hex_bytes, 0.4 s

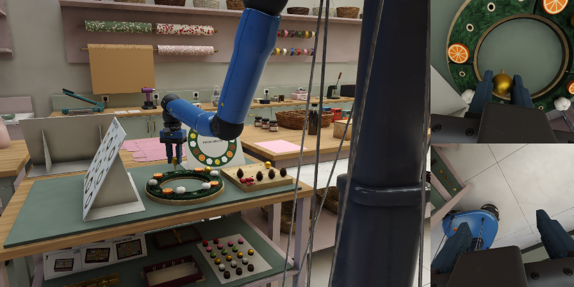R 710 255 1303, 0 100 0, 100 0 9, 94. L -165 342 1127, 1 100 0, 96 -1 -28, 28. Base. Camera 466, 0 24 97, 100 1 0

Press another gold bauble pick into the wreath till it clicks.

80080080080080080000063C4B388F8127FB7F8FFF800800800
